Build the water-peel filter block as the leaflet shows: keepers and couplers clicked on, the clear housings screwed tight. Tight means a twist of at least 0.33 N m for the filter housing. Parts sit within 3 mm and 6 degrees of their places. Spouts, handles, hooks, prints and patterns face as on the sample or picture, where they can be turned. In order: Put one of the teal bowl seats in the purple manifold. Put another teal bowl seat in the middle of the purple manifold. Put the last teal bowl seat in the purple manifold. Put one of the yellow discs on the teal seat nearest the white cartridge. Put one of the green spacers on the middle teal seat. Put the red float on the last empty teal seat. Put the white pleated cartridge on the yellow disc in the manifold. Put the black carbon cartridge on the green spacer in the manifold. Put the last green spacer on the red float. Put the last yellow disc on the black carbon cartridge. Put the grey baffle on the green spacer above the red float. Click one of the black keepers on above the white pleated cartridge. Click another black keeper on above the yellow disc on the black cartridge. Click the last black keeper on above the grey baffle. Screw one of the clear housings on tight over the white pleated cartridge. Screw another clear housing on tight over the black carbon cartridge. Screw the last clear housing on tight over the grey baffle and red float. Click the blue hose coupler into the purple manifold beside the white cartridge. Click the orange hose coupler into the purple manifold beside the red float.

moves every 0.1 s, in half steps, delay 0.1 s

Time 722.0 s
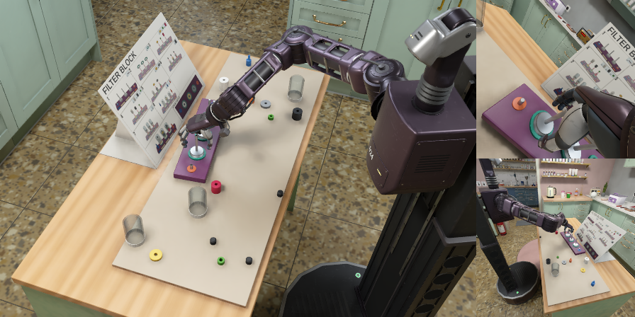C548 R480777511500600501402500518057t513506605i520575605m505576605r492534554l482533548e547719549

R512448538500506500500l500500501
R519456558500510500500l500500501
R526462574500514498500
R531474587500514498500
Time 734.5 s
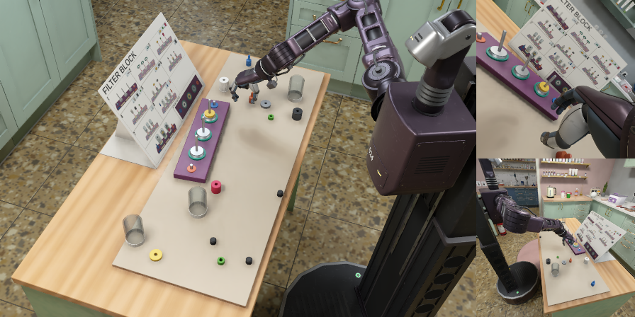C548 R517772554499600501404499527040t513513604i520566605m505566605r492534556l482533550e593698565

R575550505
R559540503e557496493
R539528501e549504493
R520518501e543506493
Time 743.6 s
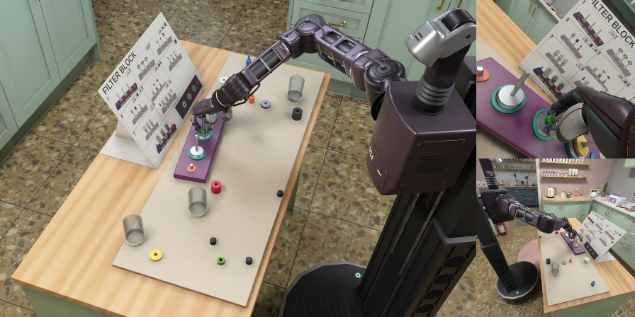C548 R483781530500600500404500526013t513525604i520551606m505551605r491536549l482534544e556714555

R497486497t500497500i500503500m500504500
R499468498t500495500i500505500m500505500
R499448496t500487500i500515500m500514500r500499502l500499502
R498432491500498500500t500491500i500512500r500499504l500499503
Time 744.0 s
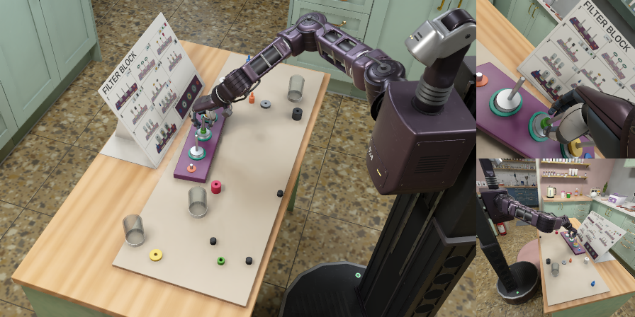C548 R484776530500600500404500527021t513521605i520555606m505555606r491536549l482534544e557713556

R500438482r500500503
R503452468500496500500m500503500r500501503
R508472448500492500500r500500502l501500501
R510488428500488498500l501500501
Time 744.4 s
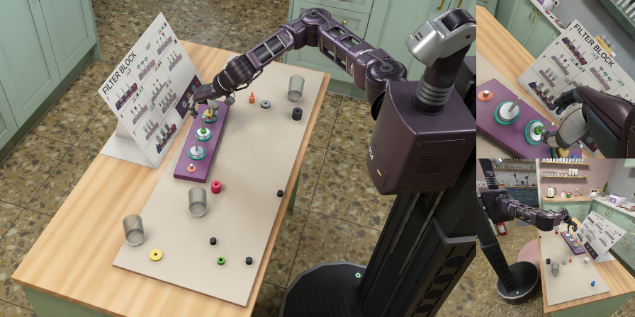C548 R485763525499600500403499524039t513514605i520565606m505566606r491535553l482533547e558710557

R515500409500486498500l500500501
R518508397500484500500r500499501l500500501
R518524397500484500500l500500502e489504493
R516540405500486500500
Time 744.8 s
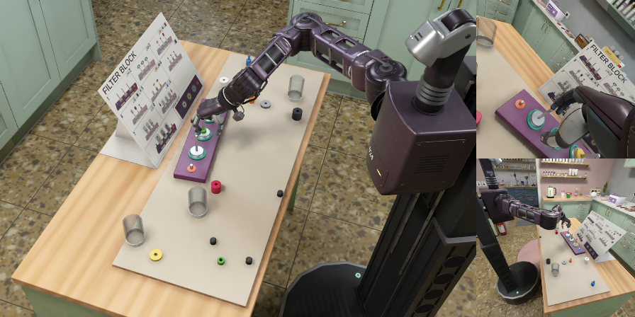C548 R489763506499600500401499514039t513513605i520565606m505566606r491534554l482533549e552711553

R514554411500488498500r500500501
R515562417499488498500
R512558429498490500500
R509548445500492500500
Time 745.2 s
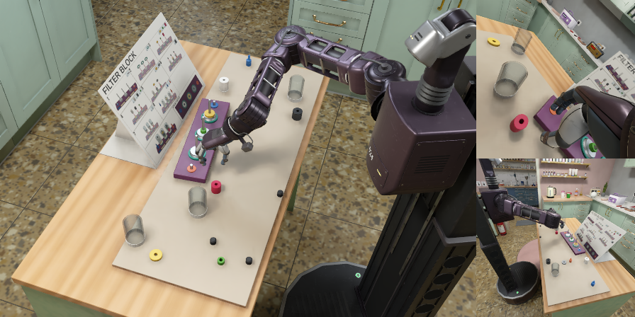C548 R493774488500600500400500504039t513513605i520565606m505566606r491534555l482533550e542717545

R505534462500494500500
R502522476500496500500
R499512487
hold
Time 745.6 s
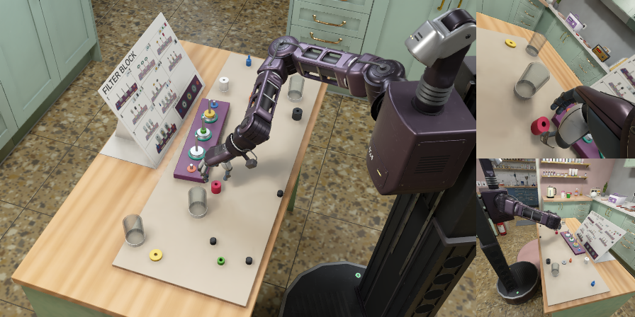C548 R494780481500600500400500501039t513513605i520565606m505566606r491534556l482533550e538722540

hold
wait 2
R497514497
R497526497
R496534499
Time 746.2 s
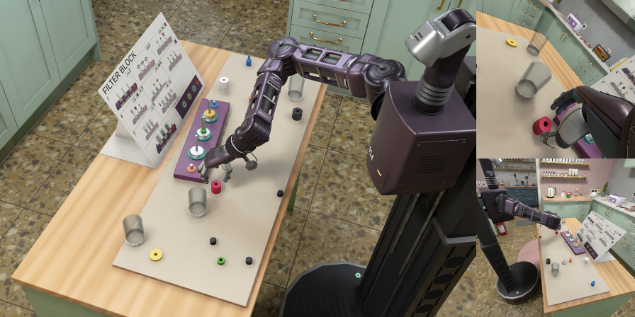C548 R494782481500600500400500501039t513513605i520565606m505566606r491534556l482533550e538723539

R496536499
R497530497
R499522498
hold
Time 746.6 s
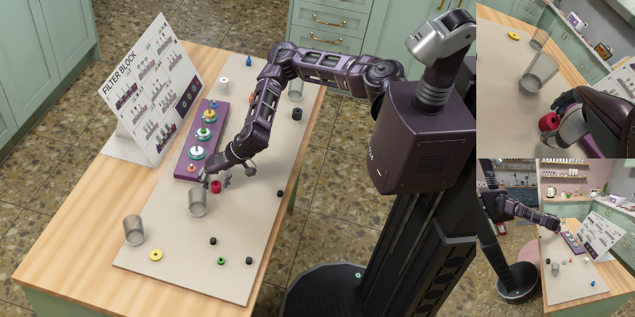C548 R494788481500600500400500501039t513513605i520565606m505566606r491534556l482533550e538726538

R497508497
hold
hold
Rt500505500i500494500m500494500
hold
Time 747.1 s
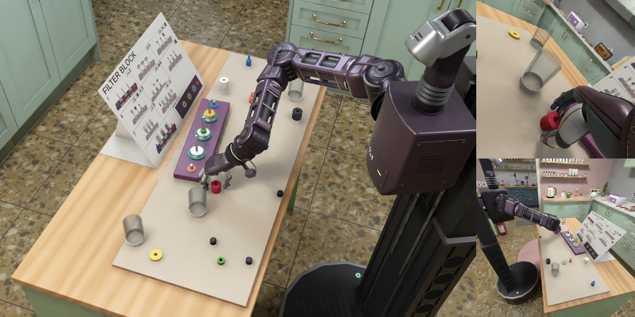C548 R494789481500600500400500501039t513513605i520565606m505566606r491534556l482533550e538727538

Rt500505500i500493500m500494500
Rt500505500i500493500m500494500
Rt500505500i500493500m500494500
Ri499493500m500494500
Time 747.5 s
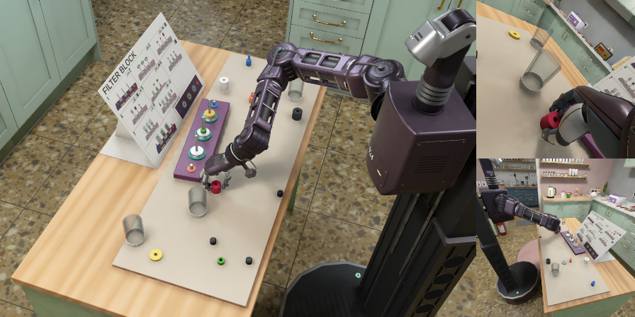C548 R494789481500600500400500501027t513519605i520558606m505559606r491534556l482533550e538727538

Rt500501499i499497499m500498499
Rt500507498i499497498m500498498r500500499l500500499
Rt501512497i499496498m500497498r500500497l501500498
hold
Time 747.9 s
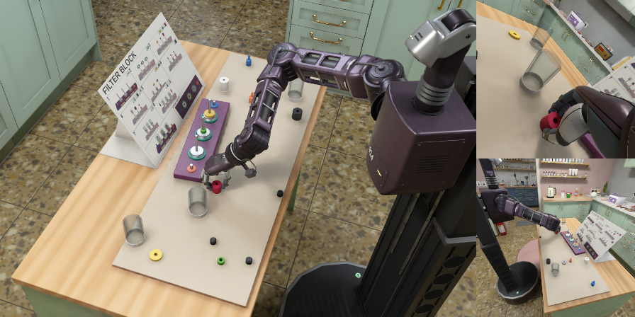C548 R494789481500600500400500501023t513519605i520554606m505555605r491534555l482533550e538727538

R496502499t501510498m500496499l501500498
R496492499i499495499r500500498l501500498
R496482501r500500498
R492466508
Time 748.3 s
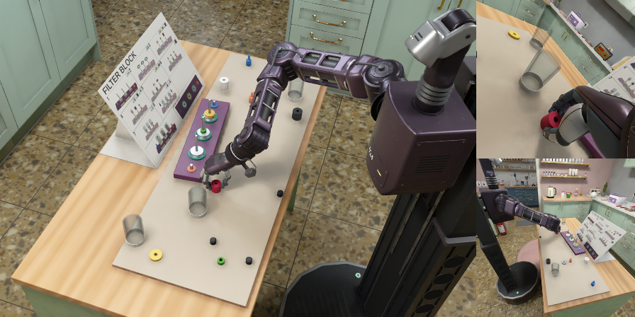C548 R494788481500600500400500501022t513521604i520555605m505556605r491534553l483533548e538726538

R486452517r500500498l500500498
R477444536
R469438552
R465434562r500501498l500501498
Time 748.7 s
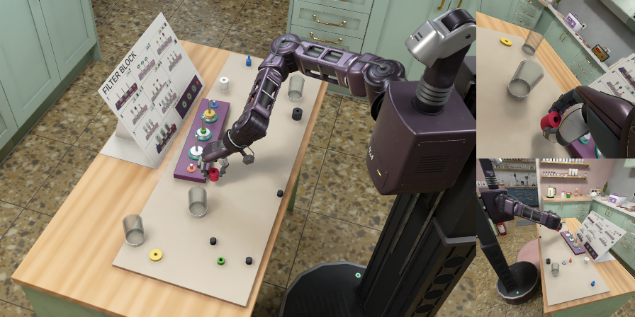C548 R492778486500600500400500501022t513521604i520555606m505556605r492534550l482533545e540720542

R462434565
R463444563
R466458558
R470478551r500501499l500501499
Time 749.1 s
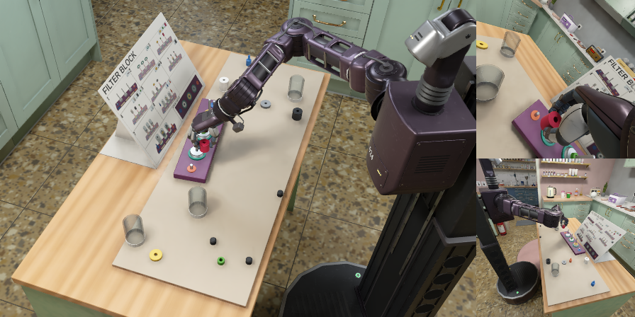C548 R485764500500600500400500500022t513521604i520555606m505556605r492535548l482534544e546712549

R474496543
R481506528
R488510518
R492508506
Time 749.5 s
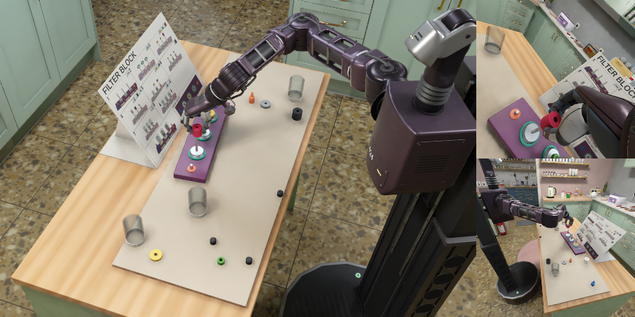C548 R480761509500600500400500500022t513521604i520555606m505556605r492536548l482535543e549710552

hold
R497504497
hold
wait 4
R497510495
